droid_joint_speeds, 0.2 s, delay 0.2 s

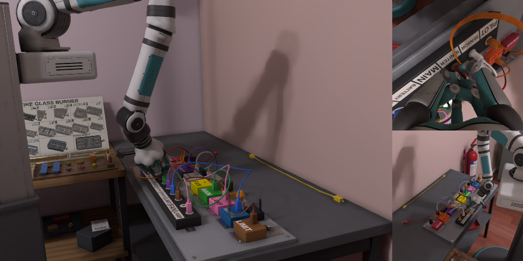R joints 37 71 132 -44 -47 6, 362 -70 65, 48 27 -84, 88 -16 45, 13, tips 0 11 130, 15 -3 146, -14 -19 85, -8 5 143, 15 8 111. Torso joints 937. Base. Camera -190 -1139 445, 54 82 -19, 83 -56 -4

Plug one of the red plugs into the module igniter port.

[-0.43, -0.15, -0.08, 0.50, 0.62, 0.05, 0.90, 0.000, 0.000, 0.000, 0.000, 0.000, 0.000, 0.000, 0.000, 0.000, 0.000, 0.000, 0.000, 0.000, 0.000, 0.000, -0.001, 0.000, 0.000, 0.00]
